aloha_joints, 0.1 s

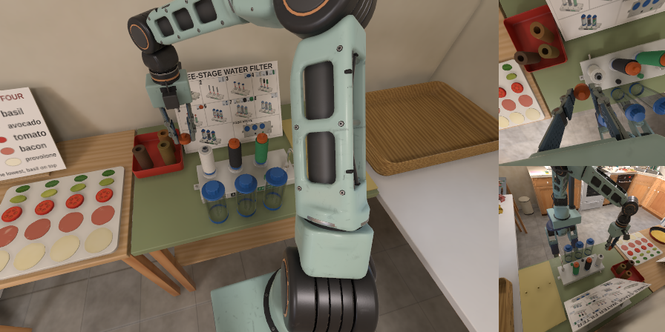R joints 18 39 54 92 -33 68 44, 518 170 241, -1 0 -100, -1 -100 0, 35. Torso joints 385. Base. Head -15 52. Camera -7 115 715, 60 -16 -78, -26 -96 0
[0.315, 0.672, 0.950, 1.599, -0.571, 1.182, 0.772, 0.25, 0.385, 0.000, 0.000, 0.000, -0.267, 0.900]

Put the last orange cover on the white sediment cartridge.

[0.318, 0.679, 0.945, 1.552, -0.572, 1.216, 0.743, 0.17, 0.384, 0.000, 0.000, 0.000, -0.266, 0.899]
